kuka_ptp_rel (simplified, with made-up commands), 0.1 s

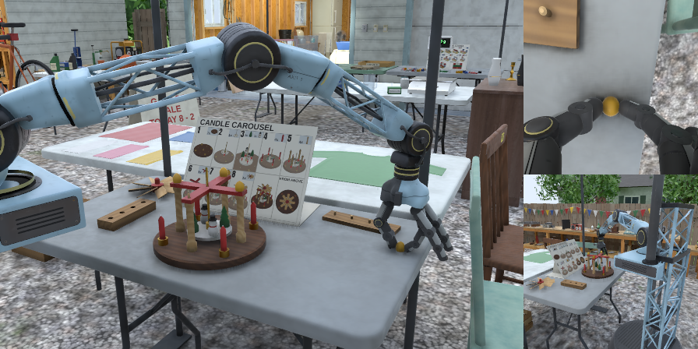R joints 29 72 10 51 -11 59 55, 874 -378 23, -1 0 -100, 26 -96 0, 17, tips 0 -21 175, 30 110 168, 0 19 178, -30 110 169. Torso joints 488. Base. Camera -179 -978 578, 65 69 -30, 72 -69 -1

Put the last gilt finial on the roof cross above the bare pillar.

PTP_REL {A1 0.09, A2 -1.14, A3 0.00, A4 1.32, A5 0.29, A6 -0.23, A7 0.47}
GRIP(2.9)
SET_index({index_x 0.0, index_y -2.5, index_z 1.8})
SET_ring({ring_x 0.0, ring_y -2.9, ring_z 2.0})
